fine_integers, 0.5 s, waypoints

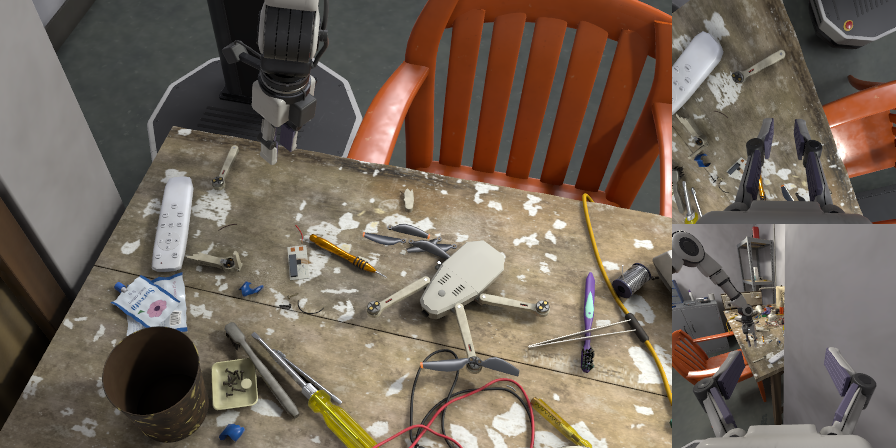R 475 -205 388, 52 85 -7, 85 -52 5, 96. L 563 320 69, 0 -17 -99, -89 45 -8, 27. Camera 1229 630 852, -56 -19 -80, -27 96 -4
47489,-20485,38848,-16581,-9773,-15851,9600,56294,32047,6913,15889,-25990,2243,2658

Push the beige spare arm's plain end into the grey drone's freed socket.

47490,-20527,38836,-16566,-9783,-15858,9600,56208,26443,6573,5954,-28170,359,2659
